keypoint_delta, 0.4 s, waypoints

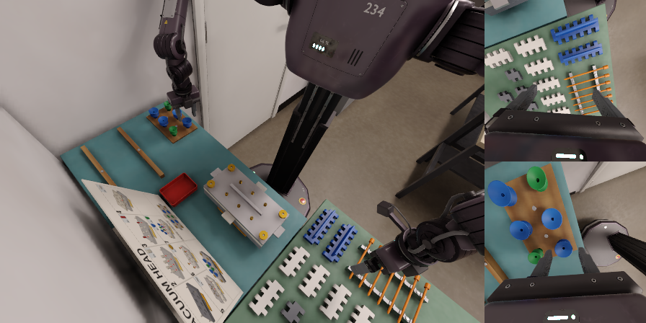R -166 666 658, 0 100 0, 85 0 53, 52. L 384 557 100, 0 100 0, 92 0 39, 110. Base. Camera 740, 8 83 55, 100 -9 0

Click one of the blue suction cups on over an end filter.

R497517498500500501500500501 L500500500
